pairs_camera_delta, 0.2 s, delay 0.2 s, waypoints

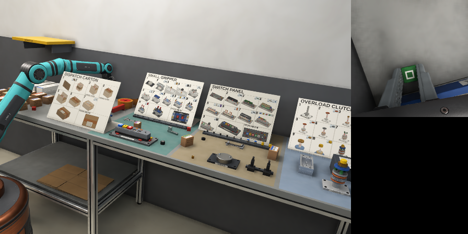R -497 -146 2116, 13 97 19, -48 23 -84, 23. Base. Camera 601, 9 -94 -32

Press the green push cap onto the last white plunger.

position x=+3 y=-28 z=-10 rotation rx=+0.1 ry=+0.1 rz=+0.2 grip=-23 | base forward=+0 left=+0 turn_left=+0.0
